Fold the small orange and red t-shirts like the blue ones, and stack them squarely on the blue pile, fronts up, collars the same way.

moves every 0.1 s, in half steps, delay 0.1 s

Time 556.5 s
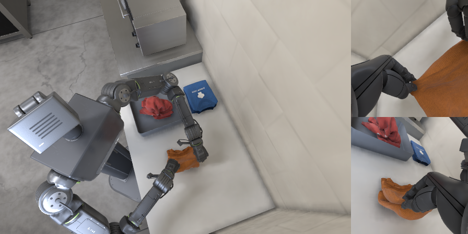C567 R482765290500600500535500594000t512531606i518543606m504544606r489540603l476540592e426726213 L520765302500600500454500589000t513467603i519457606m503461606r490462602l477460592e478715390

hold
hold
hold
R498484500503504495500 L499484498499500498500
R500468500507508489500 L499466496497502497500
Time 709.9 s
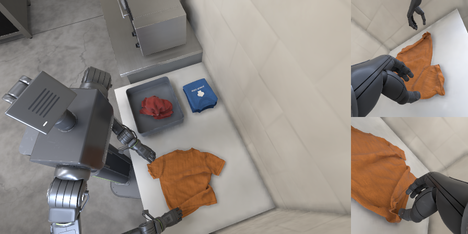C567 R485779233511599506588487546033t512517604i517562605m503562605r489563602l477564592e395712199 L448779304516598489420519557033t512484605i518438606m503438605r489437602l477436592e374726376

R510540469496496507500 L483544475508500510500
R509546473496496507500 L485550478507500512500
R507550481496496507500 L489554485508500510500
R504554491494498507500 L492558490506500510500
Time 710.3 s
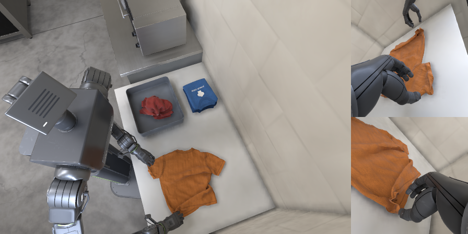C567 R487785229508600505587491548033t512517604i517562605m503562605r489563602l477564592e399712197 L446785300511599492419513558033t512484605i518438606m503438605r489437602l477436592e374727372

R503556497494498507500 L497560495504500507500
R502556500 L498558500503500505500
R502550500497500505500 L498550500503500505500
R501540502 L500538502
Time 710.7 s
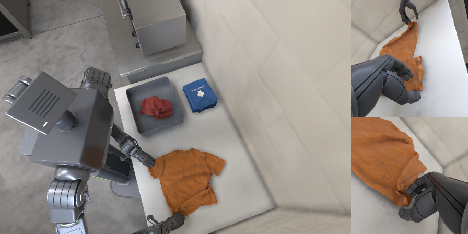C567 R487794228504600503587495549033t512517604i517562605m503562605r489563602l477564592e403715200 L445794299507600495419508558033t512484605i518438606m503438605r489437602l477436592e376729368

R500526502 L500524502
hold
hold
Rt500499501 Lt501500500
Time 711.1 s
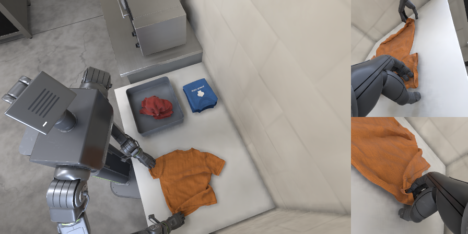C567 R487798228503600502587496549033t512517604i517562605m503562605r489563602l477564592e405717202 L445798299506600496419507558033t512483604i518438606m503438605r489437602l477436592e378729367

Rt501499501
hold
Rt501502500i500497500m500497500r500498500l500497500 Lt501498500i500504499m500503500r500502500l500503500
Rt501505500i500495500m500495500r500495500l500495500 Lt501496500i500506499m500505500r500505500l500505500
Rm500495500l500495500 Lm500505500l500505500
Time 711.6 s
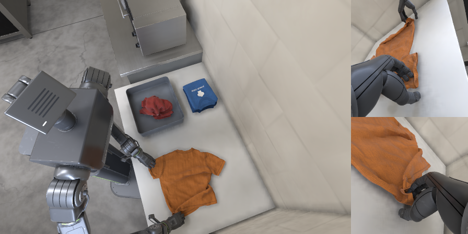C567 R487798228503600502587497549030t512517604i517560605m503559605r489561602l477562592e405717202 L445798299505600496419507558030t512483604i518441605m503440605r489439602l477438592e378730367

Ri500495500m500495500r500496500l500495500 L500506500i500504500m500505500r500504500l500505500
Rt501505500i500495500m500495500r500496500l500495500 Lt501496500i500503500m500505500r500504500l500505500
Rt501505500i500495500m500495500r500496500l500495500 Lt501496500i500503500m500505500r500504500l500505500
Rt501506500i500495500m500495500r500496500l500495500 Lt501495500i500504500m500505500r500504500l500505500
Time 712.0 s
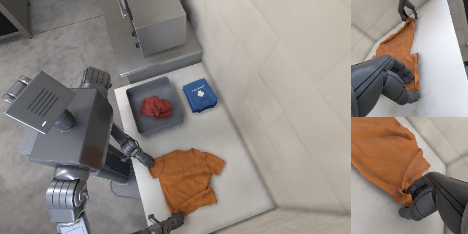C567 R487798228503600502587497549023t512519605i517555605m503554605r489556602l477556592e405717202 L445798299505600496419507558025t512483604i518445605m503446605r489444602l477444592e378730367

Rt501506500i500495500m500495500r500496500l500495500 Lm500505500r500504500l500505500
Rt500507500i500495500m500495500r500496500l500495500 Lt501494500i500504500m500505500r500504500l500505500
Rt500507500i500494500m500495500r500495500l500495500 Li500504500m500505500r500504500l500505500
Rt500508500i500494500m500495500r500495500l500495500 Lt501493500i500504500m500505500r500504500l500505500
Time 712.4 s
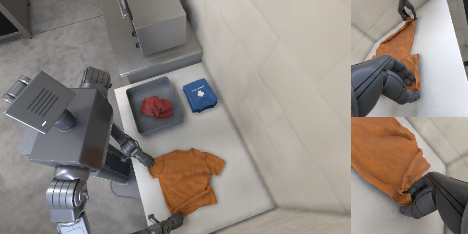C567 R487798228503600502587497549011t512524605i517548606m503547605r489550602l477549592e405717202 L445798299505600496419507558017t512481605i518450605m503452605r489449602l477451592e378730367

Rt500508499i500494500m500495500r500495500l500495500 Lt501493500i500504500m500506500r500505500l500505500
Rt500509499i500494499m500494500r500495500l500495500 Lt501493500i500504500m500506500r500505500l500505500
Rt500509499i500494498m500494500r500495500l500494500 Lt501493500i500505500m500506500r500505500l500505500
Rr500495500 Lt501492499i500505500m500505499r500505500l500505500
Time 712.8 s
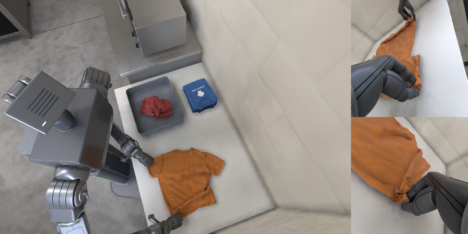C567 R487798228503600502587497549000t512529605i517542605m503542606r489545602l477544592e405717202 L445798299506600496419507558008t512476605i518454605m503458606r489455602l477456592e378730367

Rt501509499m500497499r500495500 Lt500492500i500505500r500505500
Rt502515495i500495498m501496497r500496500 Lt500492500i500505499m500502500r500505500
Rt504533484i498485493m502490495 Lt500492499i500505498
Rt508546467i497475486m502485491 Lt500490499
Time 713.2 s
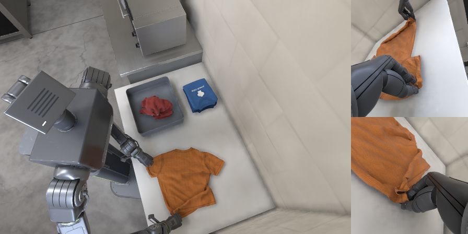C567 R487798228503600502587496549000t512531606i518542605m503540606r489539602l477540592e405717202 L445797299506600496419507558000t512472606i518458605m503461606r489460602l477460592e378729367

Rt509547463i496472483m503485491 Lt501485496i499506498m501503499
Lt504465484i498516492m501508495
Rt509544465i496474483 Lt508451467i496525485m502513491
Lt509448461i496528482m501515490
Li496528481
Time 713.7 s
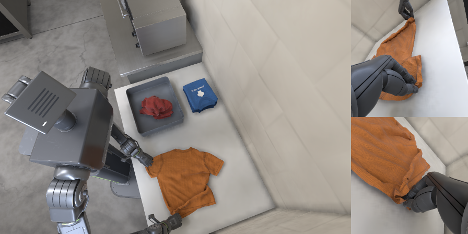C567 R487798228503600502587496549000t512536604i518540605m503538605r489538602l477540592e405717202 L445797299506600496419507558000t512470606i518459605m504461606r489462602l477460592e378729367

hold
hold
hold
hold
Lt509451462
hold
hold
Li495529481
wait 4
R501496504 L506494508495500495500
R502490509502500499500 L513480514491502487500
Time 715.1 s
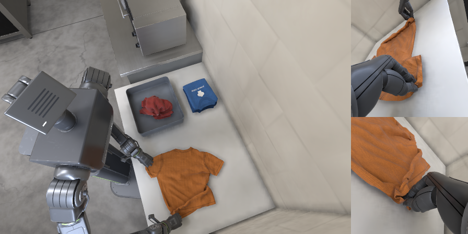C567 R487798228503600502587496549000t512537604i518541605m503538605r489538602l477540592e405717202 L445798299506600496419507558000t512469605i518458605m504462605r489462602l477460592e378729367

R505480514503500495500e489502503 L522458520484502480500
R505472520504500493500 L531440526480502472500
R509464523504500491500t509538467m503485490 L536430529477502468500t509455464
R513462524504500491500t509536469 L541426533476502465500
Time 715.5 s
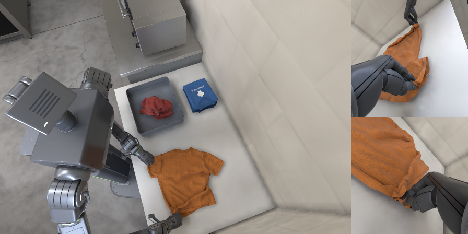C567 R488796229505600503587494549000t512543602i519543606m502540606r489538602l477540592e403717202 L448793301514598489420518558000t511464604i519457606m503462606r489462602l477460592e376728371

R521460524505500489500 L547424534477502468500
R527460523507502487500i495470481 L554424534478500472500t511459466
R533460525508502485500 L559424535481498475500
R537460526508502483500 L564426534483498477500
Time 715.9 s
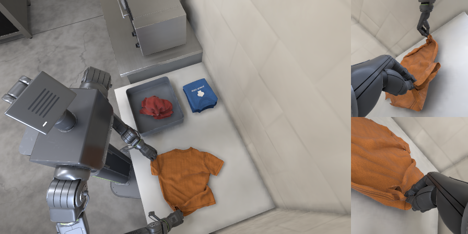C567 R491790233510599506587488548000t512545601i519544606m503539606r489538602l477540592e402717202 L455781305530593478426538555000t510461603i519459605m503460606r489462602l477460592e376726379

R541460526508502483500 L566426535484498480500
R545458527508504483500 L568428535484498480500
R547458528510504484500 L568428535486498480500
R549456526508504485500 L568430533486498480500
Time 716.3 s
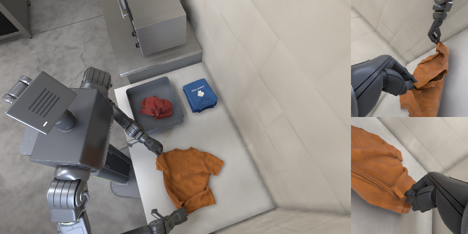C567 R498783237520597510586478546000t512546600i519544606m503539606r489538602l477540592e404719204 L467768311542586469431552550000t510461603i519459605m503460606r489462602l477460592e381726387

R549452526508502485500t509533471 L567426531488498483500
R551448527508502485500 L569426531491498485500
R553442525508500483500 L567422531494500490500
R555436526508500483500 L567424529495500495500
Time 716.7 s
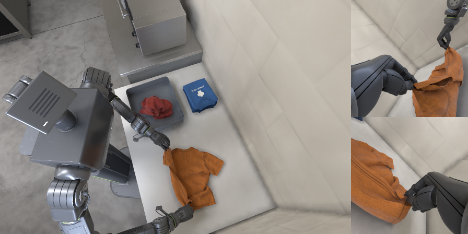C567 R505777241526595514585470544000t511547600i519544606m503539605r489538602l477540592e406720205 L477758315549580465435560547000t510461603i519459605m503460606r489462602l477460592e387727391

R557432526508500483500 L567424529497500497500
R558428524508500485500 L566424526497500497500
R560424523508500485500 L566422526
R560422523508500485500 L566422526499500496500e588484544
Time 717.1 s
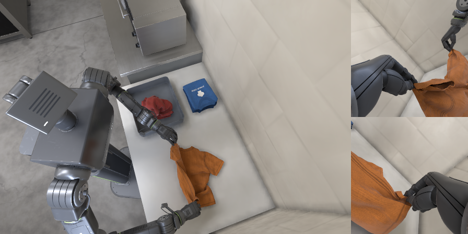C567 R514767245534592518582461542000t511547600i519544606m503539605r489538602l477540592e411722207 L488746319550578463436562545000t510461603i519459605m503460606r489462602l477460592e398726399

R560422523508500485500 L566422526
R562422523508500485500 L566424526
R562424523508502485500 L566422526499498498500
R562424523508502485500 L566424526497496497500
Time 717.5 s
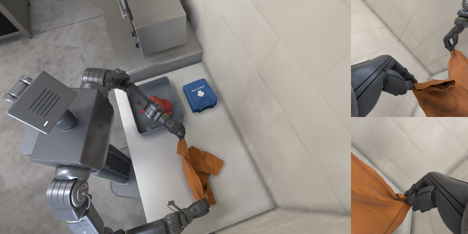C567 R526753249542588522578453540000t512547600i519544606m503539605r489538602l477540592e420722209 L500733323551577463437563545000t510461603i519459605m503460607r489462602l477460592e415722407

R562424523508502485500 L564422524497494497500
R562424523508502485500 L564422524497492495500
R564424526506502485500 L566424524499492496500i494528482
R564424524506502485500 L566424524499490496500
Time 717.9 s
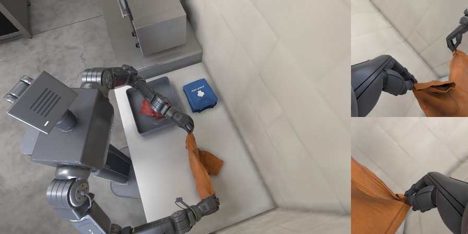C567 R535743252547585524576447538000t511547600i519544606m503538605r489538602l477540592e426723212 L509722327553576463437565543000t510461603i519459605m503460607r489462602l477460592e424720409

R566422526506502485500 L568422527499490498500
R566422524508504485500e563496538 L568422527499490498500
R566420526508504485500e565492538 L568420527499490498500
R566422524508504485500e565488538 L568422525499492498500
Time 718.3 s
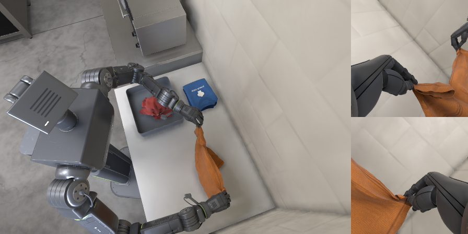C567 R546732256554580527572440535000t511547600i519544606m503538605r489538602l477540592e435722216 L520711331556575466436566539000t510461603i519460605m503460607r489462602l477460592e434716410

R564422524505502487500e568482535 L566422524499492498500
R564424524505502489500 L566422524499492496500t511461467i495525483
R564422524504502491500 L566422524499492496500t511462468i496519486
R564422524504502493500 L566424524499492496500i497518487m503520487
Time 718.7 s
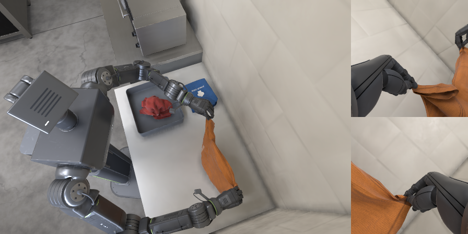C567 R557720260559575528568434532000t512547600i519544606m503539605r489538602l477540592e445720222 L531699335558575468435567536000t510458602i517468601m503457608r489462602l477460592e445711410

R564422524502502492500 L566424524499492496500t509469473
R562422523 L564424524497492495500t509472475m503519488
R562422523501502494500 L564424524497492495500t509473477
R562420523503502495500 L564422524497492495500t503506504i500496502m501501498r500496500l500496500
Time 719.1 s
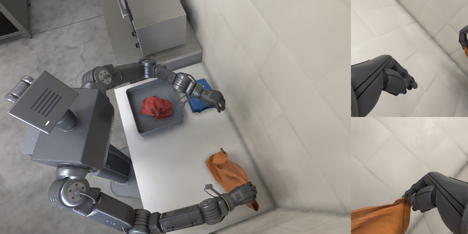C567 R569707264563572529566431530000t512547600i519544606m503539605r489538602l477540592e459713228 L543686339561573470434568532000t511449597i517467602m502460606r489462602l477460592e456704408

R562422523503502495500 L564422524499492496500m501501498
R561424521501502494500 L564424524499492496500t502507504i500497501m501501498
R551434519501502494500 L555434520499492496500t503496499i500505497m501505497
R539446516 L542446514i500506496
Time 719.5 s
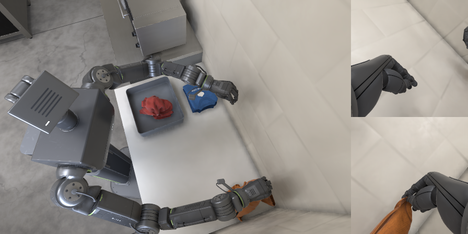C567 R578696267564571530564429529000t512547600i519544606m503538605r489538602l477540592e466706232 L552676343563572471435570530000t511452599i517462604m502457606r489458602l477457592e462699406

R524464512 L525464508t501503503i500501498m501504498
Lt500510506i500496499m501502499
Lt500506504i500497499m501503498
Lt499511504i501496500m501501499
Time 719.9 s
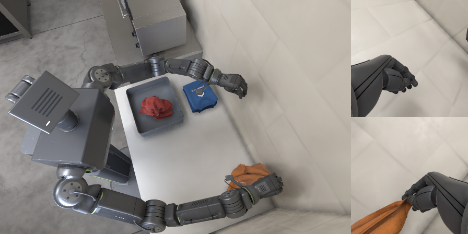C567 R583690269566570529564428528000t512547600i519544606m503538605r489538602l477540592e471700235 L558669345565571472435571528000t512452602i519462602m503458606r489458602l477456592e466695404

Lt499514504i501496501m500501499
Lt498513503
hold
Lt498508503i501499501m501502499
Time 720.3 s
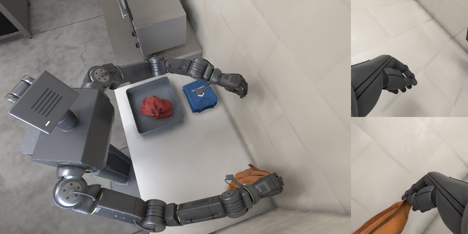C567 R583690270566569529563428528000t512547600i519544606m503538605r489538602l477540592e471700236 L558669345565571473435571528000t512453601i519461601m502457606r489458602l477456592e466695404

R494498499 Li502498501
R495498497 L495498497
Lt497511503i502496502m500501499
Lt496512503
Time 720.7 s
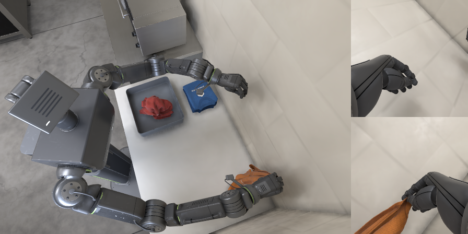C567 R583690269566569529563428528000t512547600i519544606m503538605r489538602l477540592e471700235 L558669345565571473435571528000t512453602i520462601m503457606r489458602l477456592e466695404

hold
Lt496507503i501499501m500502499
hold
hold
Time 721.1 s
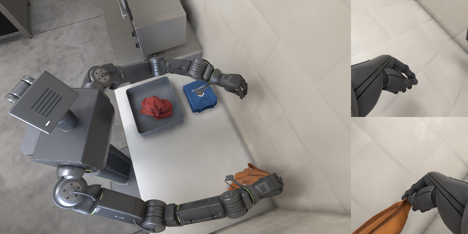C567 R583690269566569529563428528000t512547600i519544606m503538605r489538602l477540592e471700235 L558669344565571473435571528000t512454602i521460603m503458606r489458602l477456592e466695404

Lt496511503i501497501m501500500
hold
hold
Li501498501
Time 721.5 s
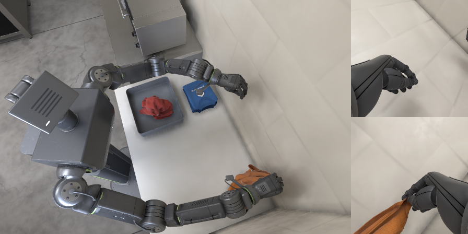C567 R583690269566569529563428528000t512547600i519544606m503538605r489538602l477540592e471700235 L558669344565571473435571528000t512455603i521460603m503458606r489458602l477456592e466695404

hold
hold
hold
hold
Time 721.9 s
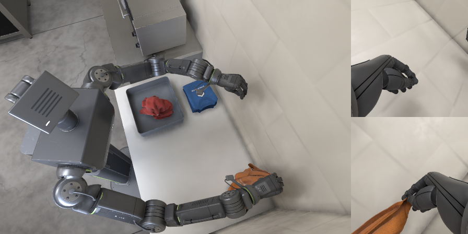C567 R583690269566569529563428528000t512547600i519544606m503538605r489538602l477540592e471700235 L558669344565571473435571528000t512455603i521459603m503458606r489458602l477456592e466695404

Li501498501
hold
hold
Lm499500500
